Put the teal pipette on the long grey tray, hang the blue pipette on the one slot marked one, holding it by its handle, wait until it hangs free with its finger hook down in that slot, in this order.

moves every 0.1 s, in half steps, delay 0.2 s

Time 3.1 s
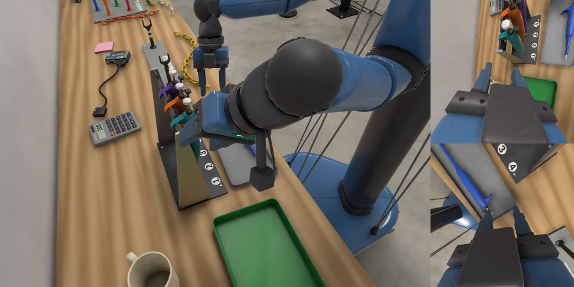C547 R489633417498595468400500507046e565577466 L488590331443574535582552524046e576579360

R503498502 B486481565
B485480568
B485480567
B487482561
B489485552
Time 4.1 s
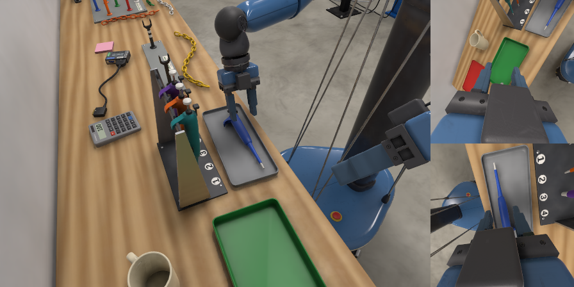C547 R510633392510594469405499468046e561577465 L542590312433574510566552554046e611579372

hold
hold
hold
hold
hold
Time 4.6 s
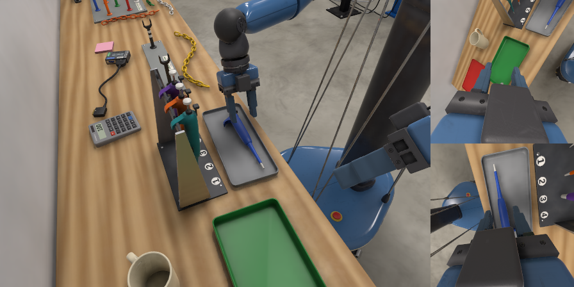C547 R510633391510594469405500468046e561577465 L542590311434574510566552554046e611579372

hold
R502534497500498500493
R505566496
R504574498
R501566498
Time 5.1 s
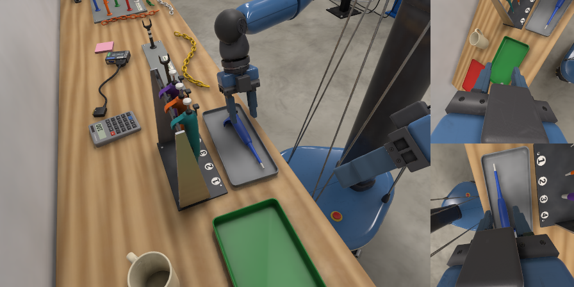C547 R510636391510594469405500467046e561577465 L542590311434574510566552554046e611579372

R501554498500500500500
R500540500
R500520500
hold
R502504501500500500481
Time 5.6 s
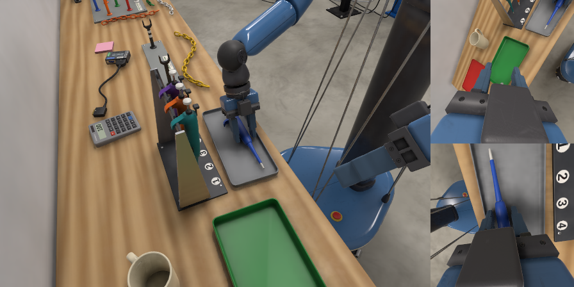C547 R511653390511594469406500467039e559576463 L542590311434574510566552554046e611579372

hold
hold
hold
hold
hold
R500474500 L496494502492508507500
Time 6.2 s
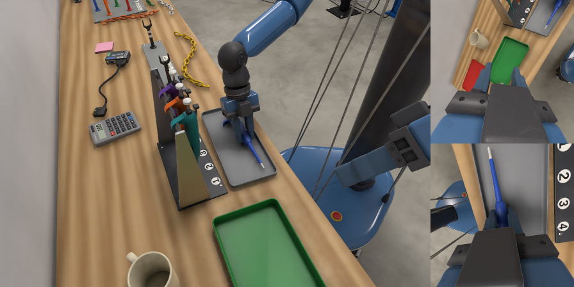C547 R511653390511594469406500467026e559576463 L542590311433574510566552554046e611579372

R500444496501502498500 L494490506484516516500
R500426472500510496500 L495486509480518518500
R503424446502520492500 L497486510481518517500
R504428426503526490500 L496486511483518518500
R504434417504530489500 L495486509482516519500
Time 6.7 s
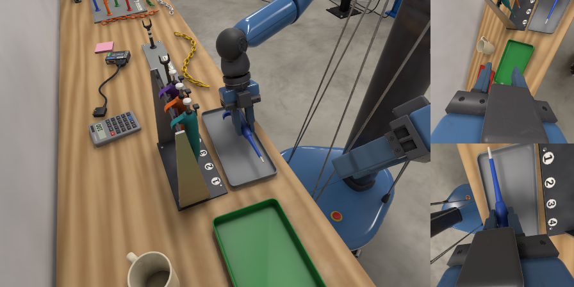C547 R511641386511594469404502473026e560577463 L541588313427568509565565539046e613580374

R504438414505532487500 L495486509481516517500
R505438415503534488500 L495486513481518517500
R509436417503534488500 L494484515480518518500
R509434417504534489500 L495482516480518518500
R511432418504534489500 L497482517483516518500
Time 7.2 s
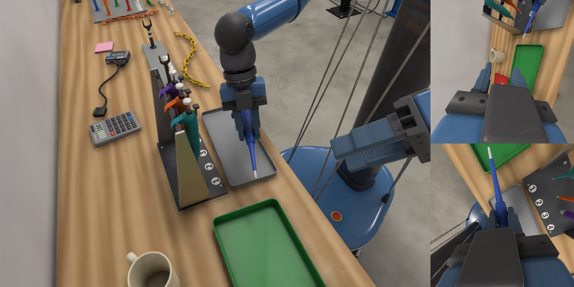C547 R512623363512594469401514503026e553570448 L539584316418557511558580516046e614580378

R512432419503534490500 L495482516483516518500
R514432420503534490500 L493482517480518518500
R516432421503534490500 L495482516481516517500
R518430422503534490500 L498490511489510510500
R519430423503536490500 L500496504
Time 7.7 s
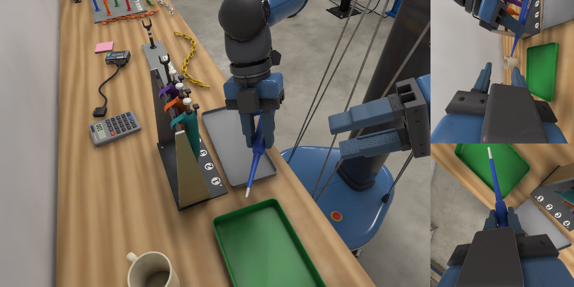C547 R516605341511594469409522535026e548559430 L538579320412545515544589491046e616580381

R521434429503534490500
R520440438502528492500
R512464463502516497500
R504488489501506498500
hold
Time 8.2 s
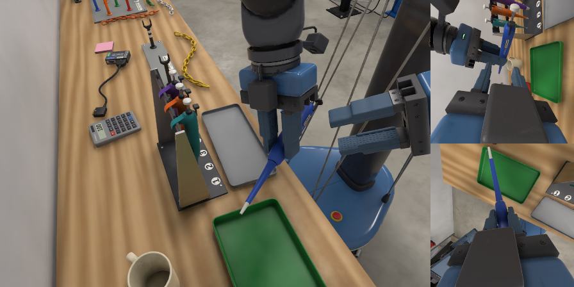C547 R521588321510594469426528561026e547543414 L538578321411543517541590487046e616580382

hold
hold
L480508518498500496500
L463518536497502494500
L458522540496502495500
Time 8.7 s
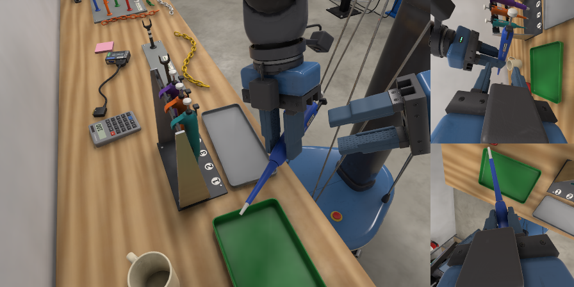C547 R521587321510595469427528562026e547541412 L537578321411543517541590487046e616580382

L460522537
L468520530
L477514524
L488508512
L498502503
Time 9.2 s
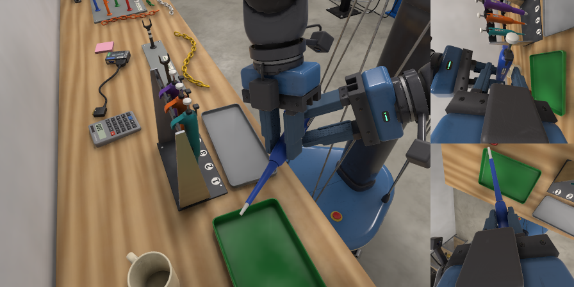C547 R521587321510595469427528562026e547541412 L526584331413546517544589485046e619580386

L502500501
L502500501500500500472
hold
hold
hold
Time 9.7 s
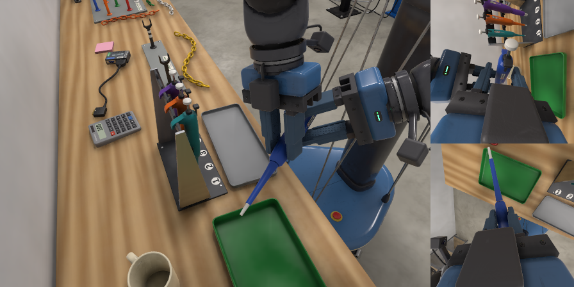C547 R521587321510595469426528562026e547541412 L526585332413546517544589485043e620580387

L500498500
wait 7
R500500500500500500518
L499498502
hold
hold
hold
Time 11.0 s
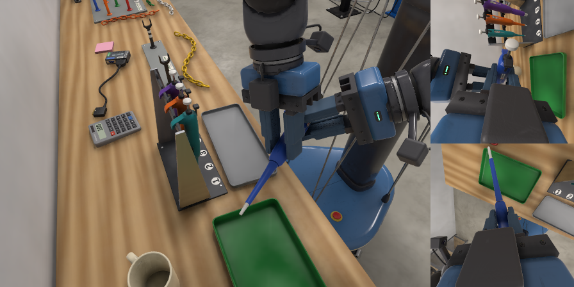C547 R521587321510595469427528562031e547541412 L526585332413546517544589485023e619580386

hold
R496488502
R484468507
R469454514500504504500
R453448521498508511500
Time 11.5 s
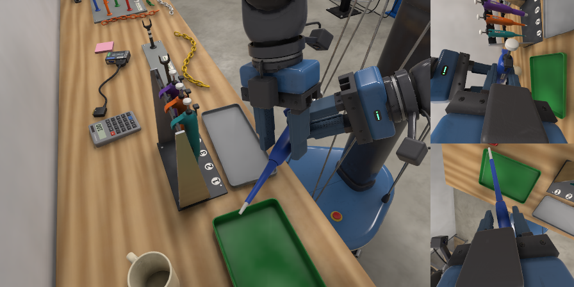C547 R520586321510595469427528562044e547541412 L526585332413546517544589485023e620580386

R448464530497514517500
R452490539496520523500
R464512546496522527500
R476524549496522527500
R484534551496524527500
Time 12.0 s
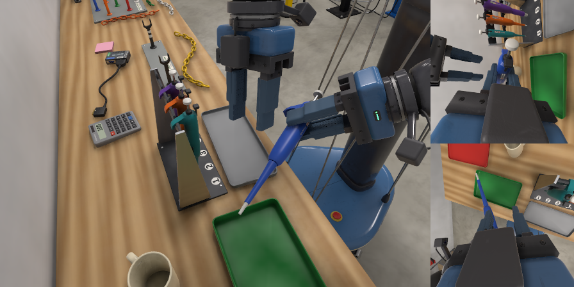C547 R507577329491594466431519570044e545545416 L525585332413546517544589485023e620580386

R488542553495524529500
R489544554493524528500
R488546553494524526500
R480546551494524526500
R473544549493522528500
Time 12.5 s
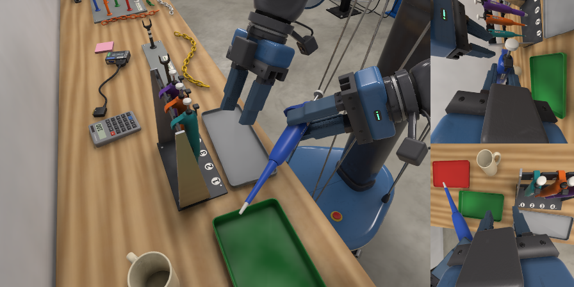C547 R503588344460585466446507584044e555562431 L526585332413546517544589485023e620580386

R468542546495522529500
R466542543496522527500
R473532531495516520500
R487514514498506511500
hold
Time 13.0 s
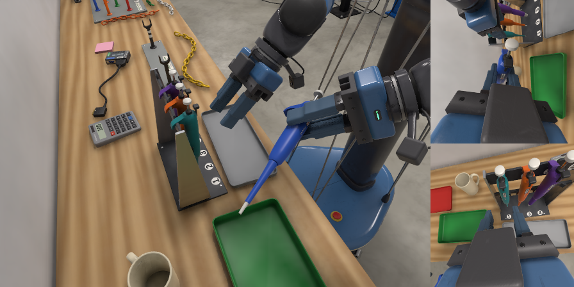C547 R495600356434570473463501593044e563571444 L526585332413546517544589485023e620580386

R502500501
hold
R489504496
R466514487
R448518481
R447516480
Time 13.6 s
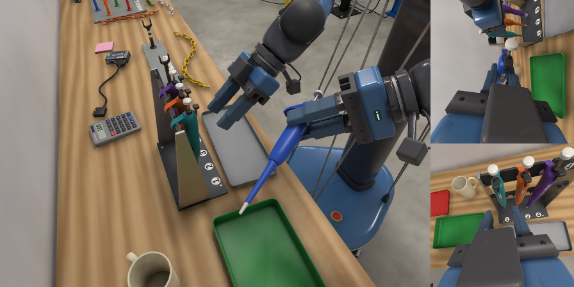C547 R493601357431568474464500593044e563572446 L526585332413546517544589485023e620580386

R453510482
R462506485
R476504493
R492500498
hold
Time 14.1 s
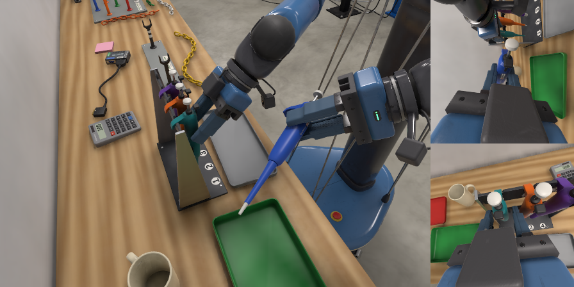C547 R480605352431568474464500593044e556567439 L525585332413546517544589485023e620580386

R500498500498500499474
hold
hold
hold
hold
